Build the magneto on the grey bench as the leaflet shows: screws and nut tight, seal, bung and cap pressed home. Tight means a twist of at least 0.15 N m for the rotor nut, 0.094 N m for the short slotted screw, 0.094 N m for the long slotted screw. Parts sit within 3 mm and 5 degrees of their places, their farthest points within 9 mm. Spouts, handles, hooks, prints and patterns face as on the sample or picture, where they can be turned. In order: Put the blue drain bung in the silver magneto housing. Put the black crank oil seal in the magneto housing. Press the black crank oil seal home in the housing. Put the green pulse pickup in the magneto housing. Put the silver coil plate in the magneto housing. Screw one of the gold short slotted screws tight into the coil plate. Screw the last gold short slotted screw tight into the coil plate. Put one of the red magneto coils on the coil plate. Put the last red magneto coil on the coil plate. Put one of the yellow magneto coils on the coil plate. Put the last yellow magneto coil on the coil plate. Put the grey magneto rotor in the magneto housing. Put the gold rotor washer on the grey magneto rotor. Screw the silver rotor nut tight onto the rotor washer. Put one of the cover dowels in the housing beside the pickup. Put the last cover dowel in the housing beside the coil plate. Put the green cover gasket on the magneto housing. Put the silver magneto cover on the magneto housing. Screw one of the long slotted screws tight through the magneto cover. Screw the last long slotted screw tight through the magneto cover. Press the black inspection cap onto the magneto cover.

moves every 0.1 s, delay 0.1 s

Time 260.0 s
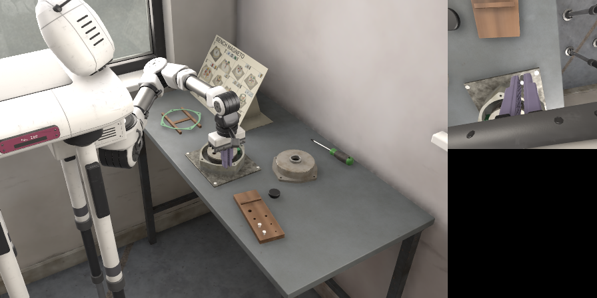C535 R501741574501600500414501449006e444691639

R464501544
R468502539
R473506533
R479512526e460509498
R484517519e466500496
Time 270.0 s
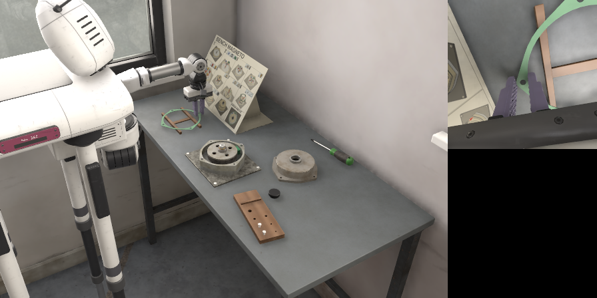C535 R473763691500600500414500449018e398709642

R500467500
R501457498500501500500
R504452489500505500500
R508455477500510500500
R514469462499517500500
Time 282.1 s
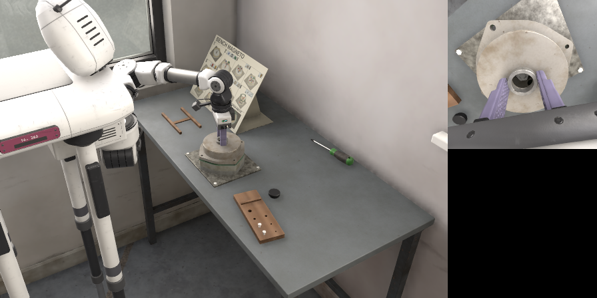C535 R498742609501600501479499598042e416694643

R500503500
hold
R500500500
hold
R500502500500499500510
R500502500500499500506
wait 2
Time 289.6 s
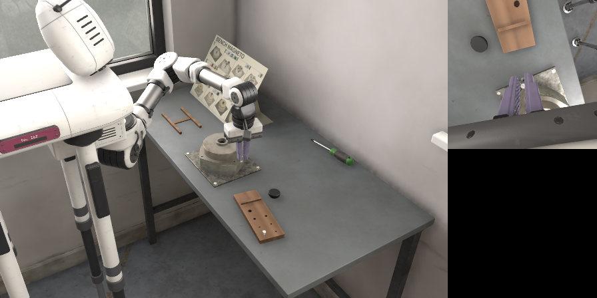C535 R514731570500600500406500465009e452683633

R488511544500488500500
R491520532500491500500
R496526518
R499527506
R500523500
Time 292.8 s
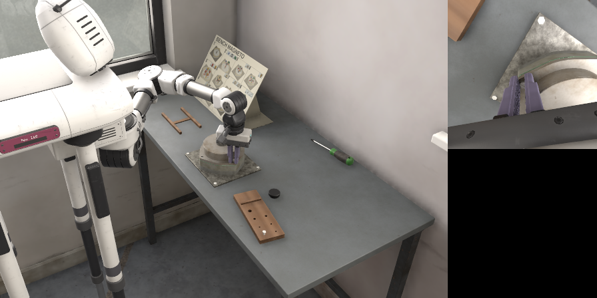C535 R508751589500600501403500525009e437700642

R504501500500461500500e501493499
R504500501500446500500e501490498
R503499501500439499500
R503499502500437499500
R502500502500437500500
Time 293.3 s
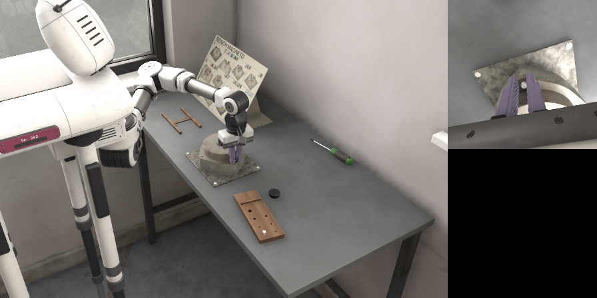C535 R510751590500600501415501447013e437696641

R502500503500440500500
R501500502500454499500
R500500502500471499500
R500500501500487500500
hold
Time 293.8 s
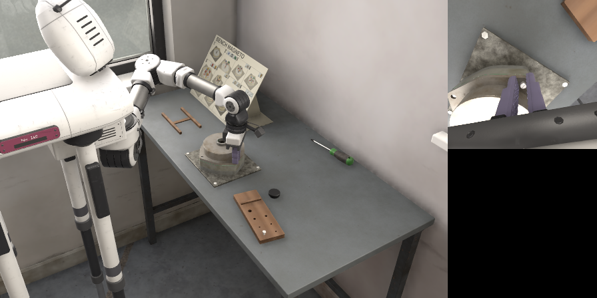C535 R511751591500600501479501402013e436688640

hold
hold
R500500499500510500487
R500501499500523500500
R499501498500540500500
R498500498500554500500
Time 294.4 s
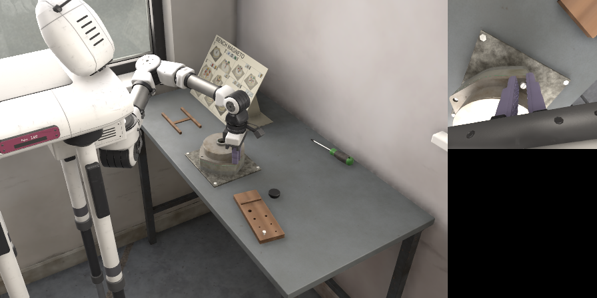C535 R511751590500600501466501406012e436689640

R497500498500561500500
R497500498500563500500
R497500499500563501500
R497500500500560501500
R498500501500546500500
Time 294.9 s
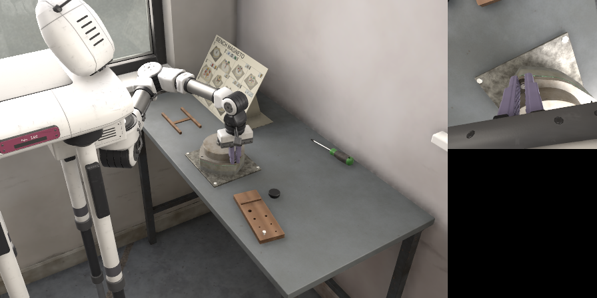C535 R509751589500600501402500481009e437697642

R499500501500527500510
R501500501500503500504
R502500500500483500500
R503500500500461500500
R503500500500446500500e500488498
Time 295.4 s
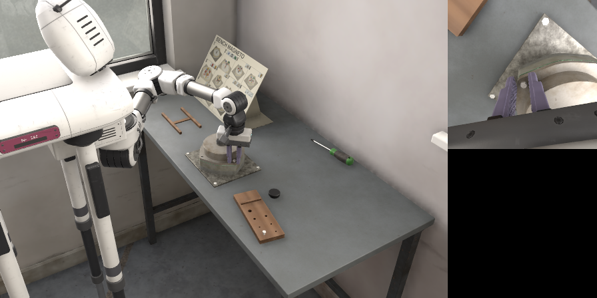C535 R509751589500600501401500514019e437700642

R503500501500438500500
R503500502500437500500
R503500503500437499500
R502500503501440499500
R501500502500454500500
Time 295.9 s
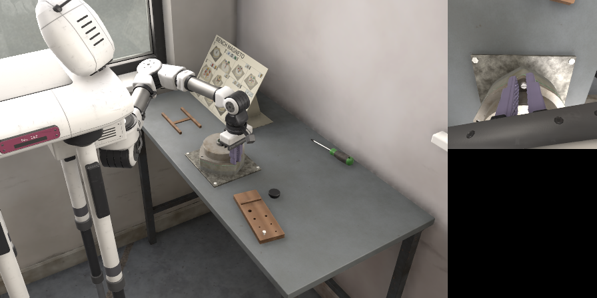C535 R511751590500600501437500422013e437692641

R500500501500473500487
R500500500500497500500
R500500499500518500500
R499500498500539500500
R499500497500554500500
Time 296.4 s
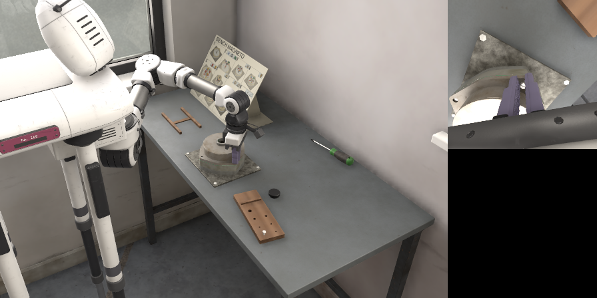C535 R511751590500600501466501406010e436689640

R498500497500561500500
R497500498500563500500e502521504
R497500499500563501500
R497499499500560501500
R498499500500546500500
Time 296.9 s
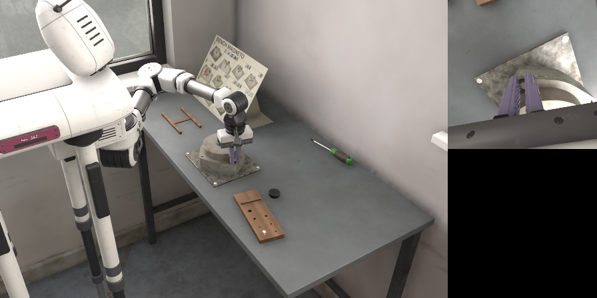C535 R509751589500600501402500481009e437698642

R500499500499527500510
R501499500500503500504
R502499500500483500500
R503500500500461500500
R503500500500446500500
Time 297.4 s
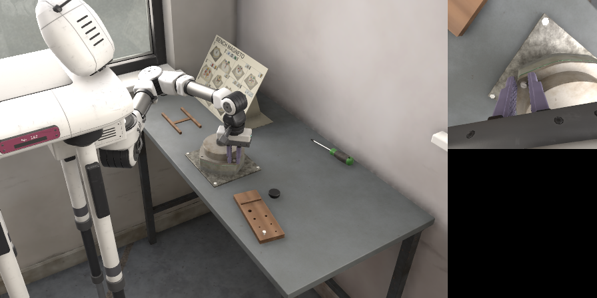C535 R509751589500600501401500514018e437700642

R503500501500438500500
R503500502500437499500
R503500503500437499500
R502500503500440500500
R501500502500454500500e499489497
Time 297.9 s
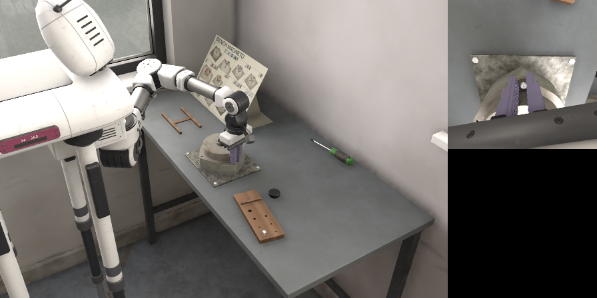C535 R510751590500600501437501422013e437692641

R500500502500471500500
R500500501500486500500
hold
hold
hold
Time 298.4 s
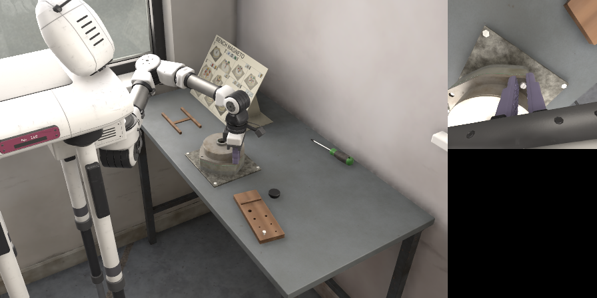C535 R511751591500600501481501402013e436688640

R500500500500511500487
R499500499500524500500
R499500498500541500500
R499500497500554500500
R498500498500561500500
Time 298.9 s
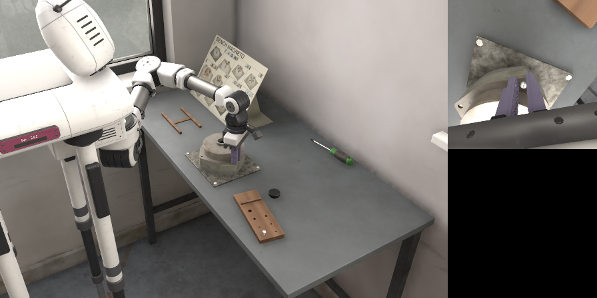C535 R510751590500600501451501413010e437691641

R497500498500563500500
R497500499500563500500
R497500500500560500500
R498500500500546500500
R500500500500527500510
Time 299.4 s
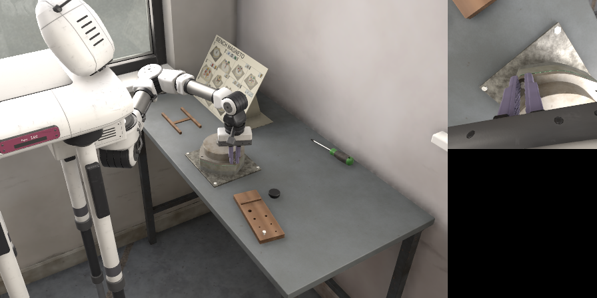C535 R509751589500600501400500502009e437699642

R501500500500503500504
R502500500500482500500
R503500500500461500500
R504500501500446500500
R503500501500438500500e499487498
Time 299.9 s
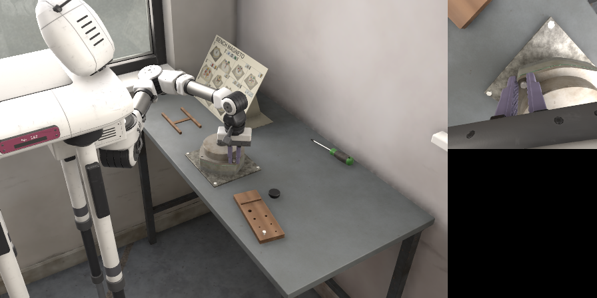C535 R509751589500600501400500499013e437699642

R503499502500437499500
R502500502500437499500
R502500503500439500500
R501500502500454500500
R501500502500473500487
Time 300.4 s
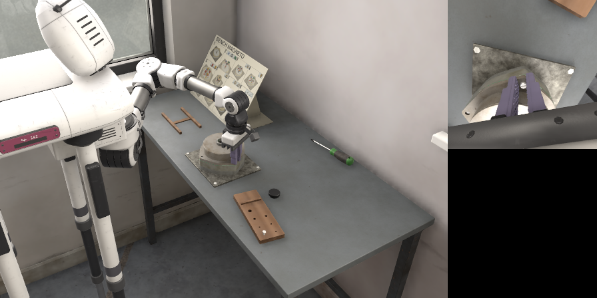C535 R511751590500600501455501411013e437691640

R500500500500497500500
R500500499500518500500
R499500498500539500500
R498500498500554500500
R498500498500562500500
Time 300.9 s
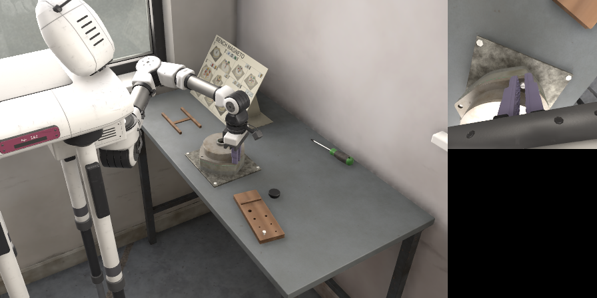C535 R511751590500600501452501412009e437691640

R497500498500563500500
R497500499500563500500
R497500500500560501500
R498500500500546500500
R500500501500527500510
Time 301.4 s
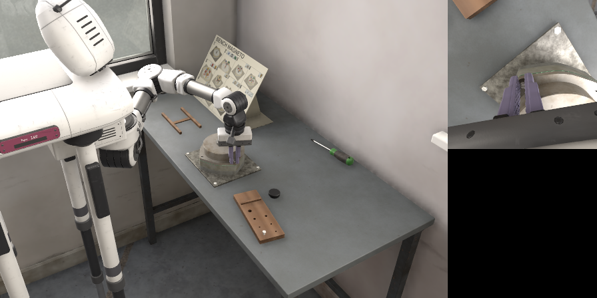C535 R509751589500600501400500502009e437699642

R501500500500503500504
R502500500500482500500
R503500500500461500500
R503500501500446500500e500489498
R503500501500438500500
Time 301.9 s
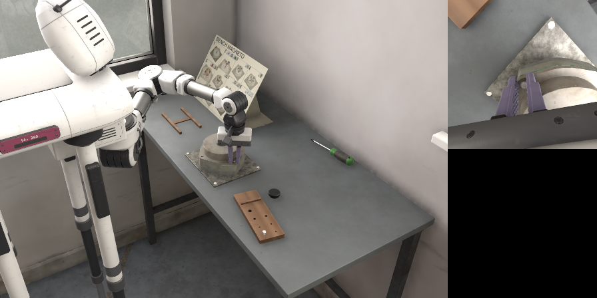C535 R509751589500600501400500499013e437699642

R503500502500437499500
R503499503501437500500
R502500503500440500500
R501500502500454499500
R500500502500471499500
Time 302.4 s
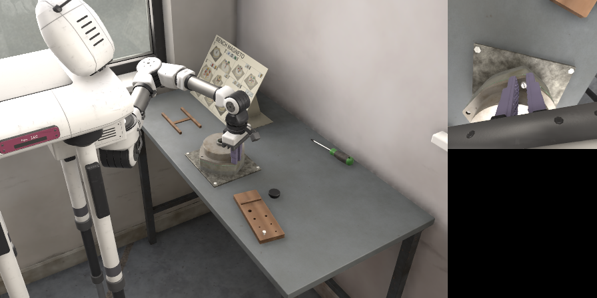C535 R511751590500600501455501411013e437691640

R500499501500487500500
R500500500
hold
hold
R500500499500510500487
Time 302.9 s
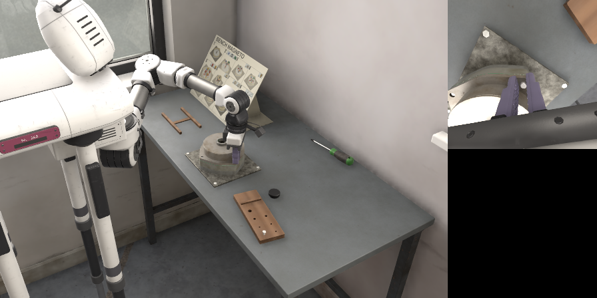C535 R511751591500600501480501402013e436688640

R500500499500523500500
R499500498500540500500
R498500498500554500500
R498500498500561500500
R497500498500563500500
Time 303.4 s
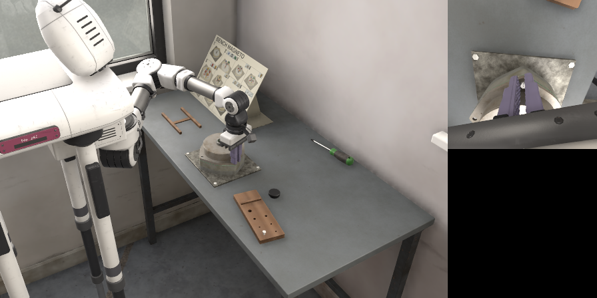C535 R510751590500600501426501432009e437693641

R497500499500563500500
R497500500500560501500
R498500500500546501500
R500500501500527500510
R501500501500503500504
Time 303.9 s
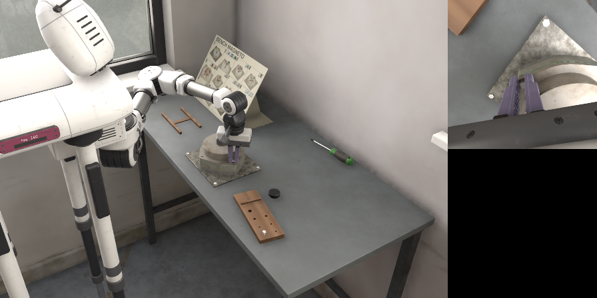C535 R508751589500600501402499521009e437700642

R502500501500483500500e501500500
R503500501501461500500
R504500501501445499500
R504500501500438499500
R503500501500437499500
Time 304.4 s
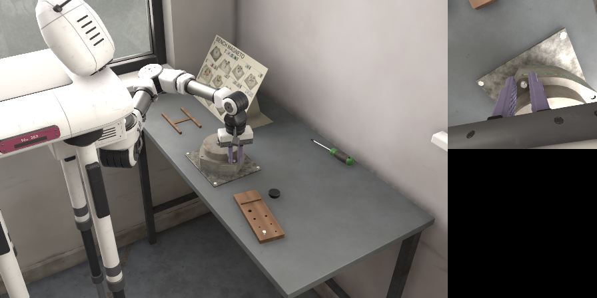C535 R510751590500600501406500467019e438698642

R502500502500437500500
R502500503500439500500
R502499503500454500500
R500500502500473500487
R500500500500497500500
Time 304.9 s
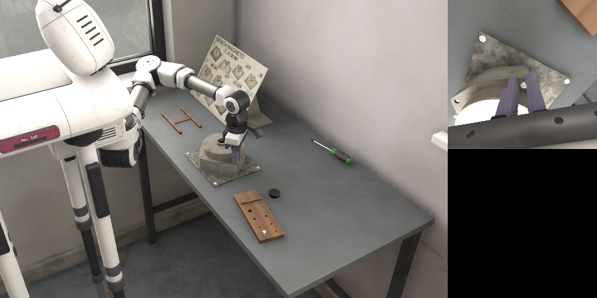C535 R511751591499600501473501404010e437690640

R500500499500518500500
R499500498500539500500
R498500497500554500500
R498500498500562500500
R497500498500563500500
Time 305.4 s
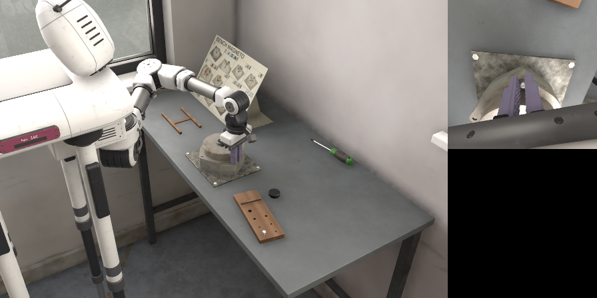C535 R510751590500600501427501432009e437693641

R497500499500563500500
R497500500500560501500
R498500500500546500500
R500500501500527500510
R501500500500503500504
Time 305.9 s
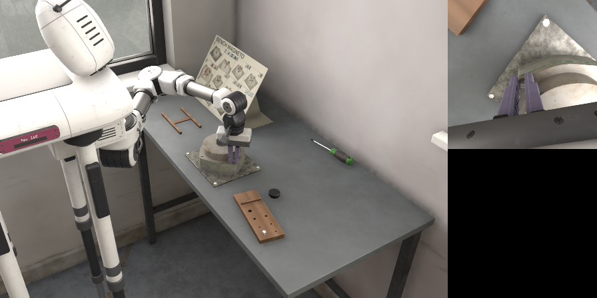C535 R508751589500600501402500521009e437701642

R502500500500482500500
R503500500500461500500
R503500501500446500500e500489498
R503500501500438500500
R503500502500437499500
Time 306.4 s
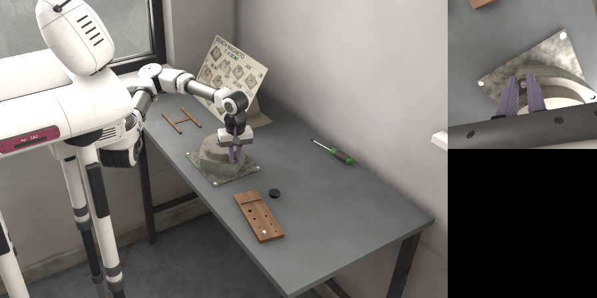C535 R510751590500600501406500467013e437698642

R503500503500437499500
R502500503500440500500
R501500502500454500500
R500500501500471500500
R500500501500487500500
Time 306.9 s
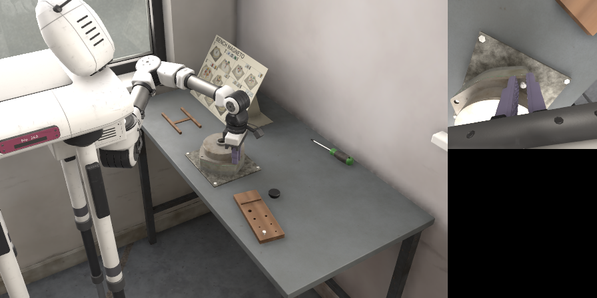C535 R511751591500600501473501404013e436690640

R500500501500496500500
R500500500
hold
R500500500500502500487
R500500499500510500500
R500500499500522500500
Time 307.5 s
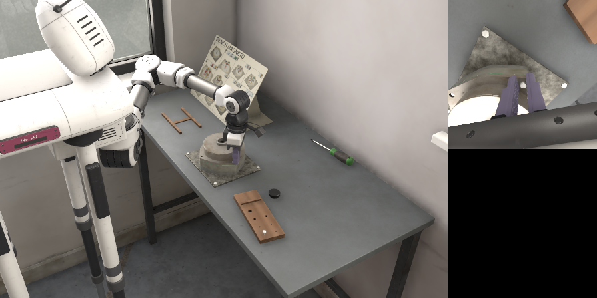C535 R511751591500600501479501402013e436689640

R499500498500540500500
R498500497500554500500
R498500497500561500500
R497500498500563500500
R497500499500563500500
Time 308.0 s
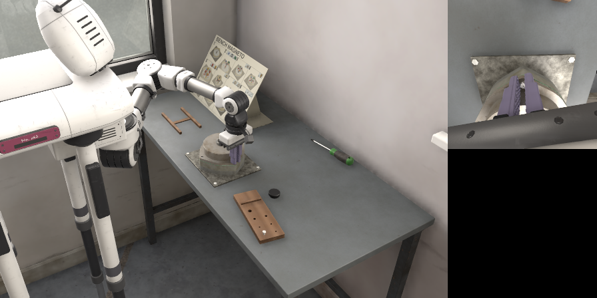C535 R510751590500600501419501441009e437695641

R497500500500560500500
R498500500500546500500
R500500500500527500510
R501500500500503500504e502503500
R502500500500482500500e503500499
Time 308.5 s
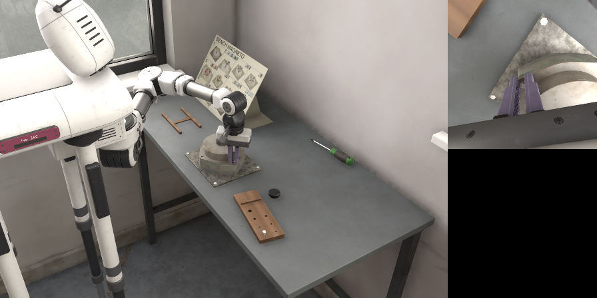C535 R508751589500600501403500524009e437701643

R503500500500461500500
R503500500500446500500
R503500501500438500500
R503500502500437500500
R503500503500437500500
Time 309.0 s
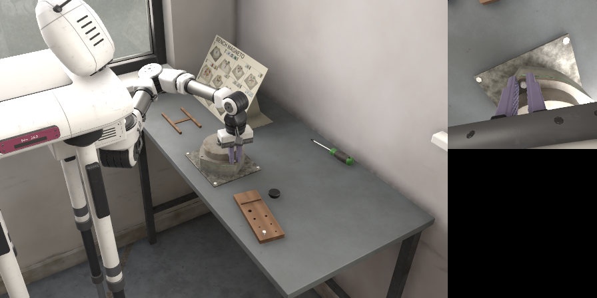C535 R510751589500600501410500457013e437697642

R502500503500440499500
R501499502500454499500
R500499501500473500487
R500500500500497500500
R500501499500517500500
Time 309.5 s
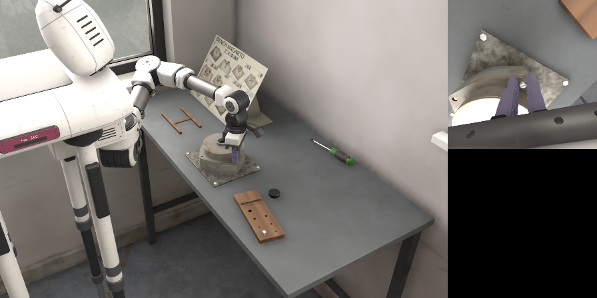C535 R511751590500600501475501403013e436690640

R499500498500539500500
R498500497500554500500
R498500497500562500500
R497500498500563501500
R497500499500563501500
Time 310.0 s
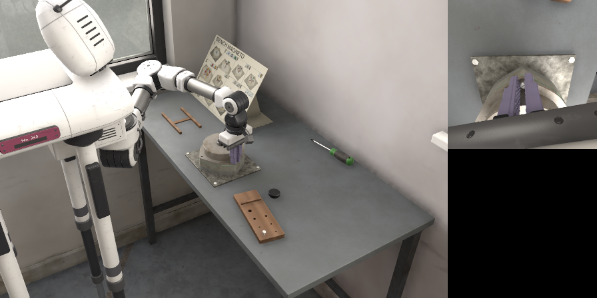C535 R510751590500600501419501441009e437695641

R497500500500560500500
R498500500500546500500
R500500500500527500510
R501500500500503500504
R502500500500482500500
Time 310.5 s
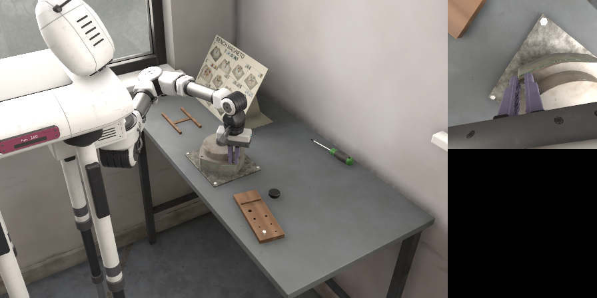C535 R508751589500600501403500524009e437701643

R503500500500461500500
R504500501500446499500e500489498
R504500502500438499500
R503500502500436500500
R502499502500436500500
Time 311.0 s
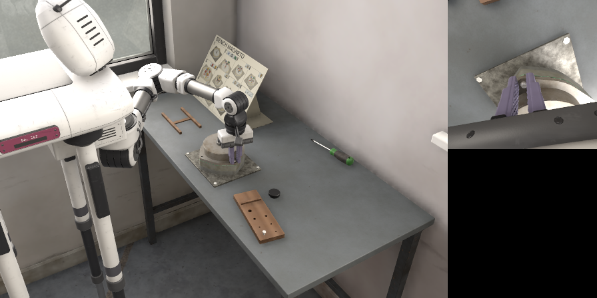C535 R510751590500600501410501457013e437697642

R502500502500440500500
R501500502500455499500
R501500502500472500500
R500500501500487500500
R500500500500495500500
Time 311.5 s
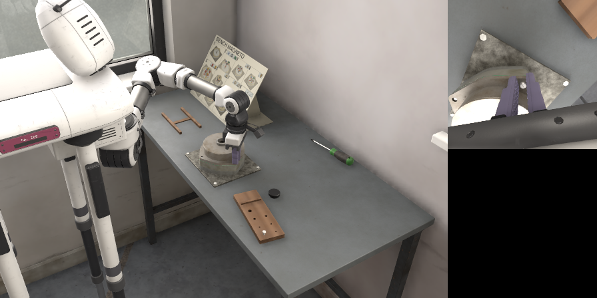C535 R511751591500600501476501403013e436690640

R500500500
hold
R500500500500502500487
R500500500500511500500
R499500500500523500500
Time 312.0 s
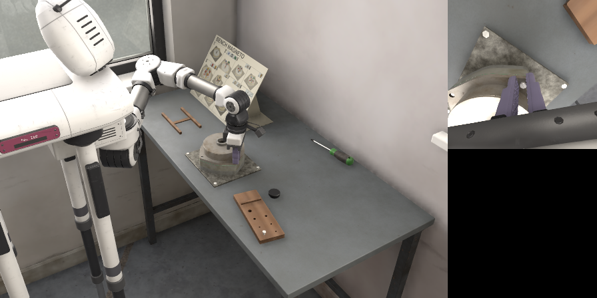C535 R511751591500600501480501402013e436689640

R499500498500540500500
R498500497500553500500
R498500498500561500500
R497500498500563500500
R497500499500563500500
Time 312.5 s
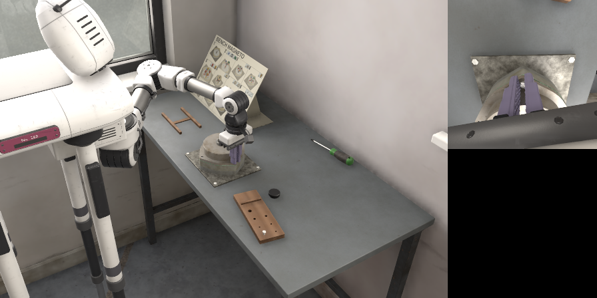C535 R510751590500600501419501441009e437695641

R497500500500560500500
R498500500500546500500
R499500501500527500510
R501500501500503500504
R502500500500483500500e502498499
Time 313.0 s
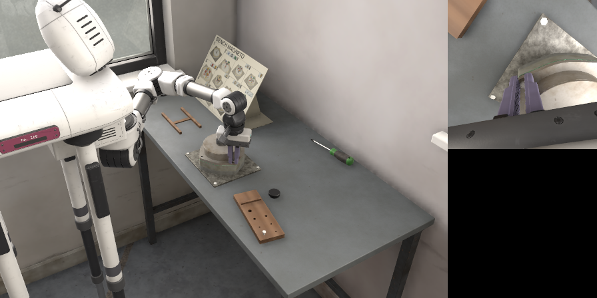C535 R508751589500600500403500524009e437702643

R503500501501461500500
R504500501500445500500
R504500502500437500500
R504500502500436500500
R503500503501436500500
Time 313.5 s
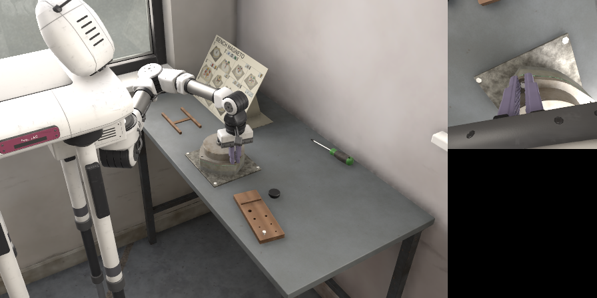C535 R510751590500600500409500458013e437697642

R502500503501439499500
R501500502500454499500e497490498
R500500501500473500487
R500500500500497500500
R500500499500517500500
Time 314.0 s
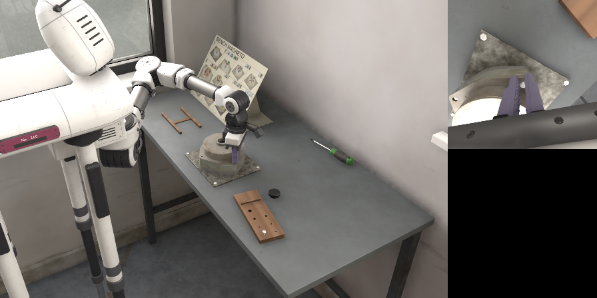C535 R511751591500600501475501403009e436690640

R499500498500539500500
R499500498500554500500
R498500498500562500500
R497500498500563501500
R497500499500563501500
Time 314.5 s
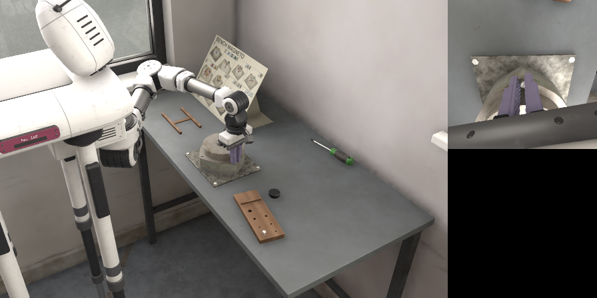C535 R510751590500600501419501441009e437696642

R497500500500560500500
R498500500500546500500
R500500501500527500510
R501500500500503500504
R502500500500482500500
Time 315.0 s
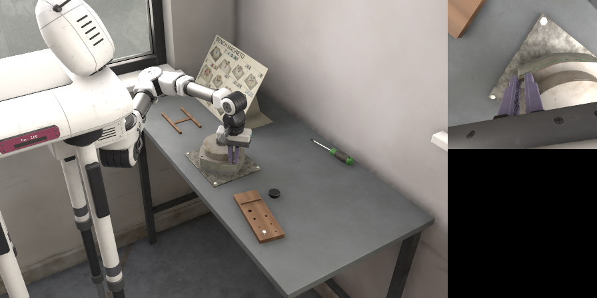C535 R508751589500600501403500524009e437702643

R503500500500461500500
R504500501500446500500e500488498
R504500502500438500500e499487498
R503500502500436499500e499486497
R502500502500437499500
